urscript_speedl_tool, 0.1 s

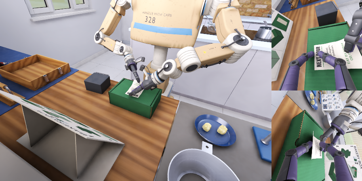R 25 400 600, 35 41 -84, -25 -82 -51, 17, tips 0 -19 147, 0 15 147. L -8 417 523, -69 69 21, 45 18 88, 9, tips 0 11 145, 0 -14 147. Base. Camera 1319, 1 61 79, 100 -2 0

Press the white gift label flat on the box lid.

speedl(in_tool([0.003, -0.009, 0.000, 0.00, 0.00, 0.00]), a=5) # right
rq_move(226) # right
set_thumb([0.000, 0.016, 0.001]) # right
set_index([0.000, 0.000, 0.000]) # right
speedl(in_tool([0.008, 0.081, -0.005, 0.00, 0.00, 0.00]), a=5) # left
rq_move(227) # left
set_thumb([0.000, 0.013, -0.005]) # left
set_index([0.000, 0.000, 0.000]) # left
set_base([0.000, 0.000, 0.00])
